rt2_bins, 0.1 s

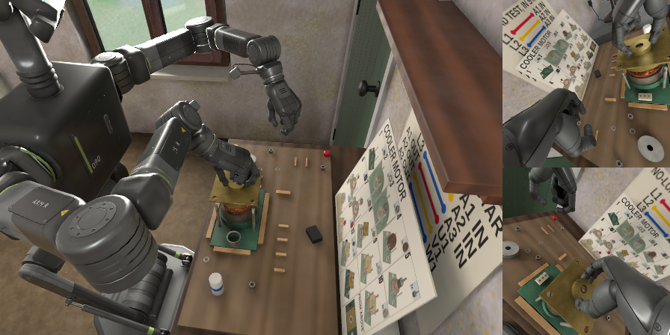R 409 2 158, 0 -1 -100, 98 22 0, 36, tips 15 21 124, 24 71 125, 6 71 125, -10 43 56, -22 42 51. L 498 206 165, 0 0 -100, -65 76 0, 11, tips 17 -28 106, 17 -65 108, 6 -43 74, -10 -40 66, -21 -39 59. Base. Camera 546 -530 744, -13 70 -70, 99 15 -3

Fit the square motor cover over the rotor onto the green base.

0 128 128 124 128 128 128 200 128 128 128 128 128 128 128 128 128 128 128 128 128 128 128 128 128 128 128 128 128 224 128 128 128 128 128 128 128 128 128 128 128 128 128 128 128 128 128 128
